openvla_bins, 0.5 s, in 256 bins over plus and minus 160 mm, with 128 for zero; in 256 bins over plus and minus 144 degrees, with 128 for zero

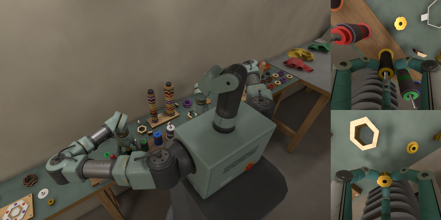R 209 64 1158, 7 72 69, 79 39 -48, 25, tips 0 -23 132, 17 9 132, -17 10 132. L -194 221 1010, 7 72 69, -35 -63 69, 33, tips 0 26 132, 21 -10 132, -21 -11 132. Base. Camera 924, -7 -72 -69

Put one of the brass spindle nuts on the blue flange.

76 112 78 126 105 106 18 128 129 128 127 126 127 129 127 127 108 82 108 128 125 125 80 128 130 129 130 125 129 125 126 129 128 128 128
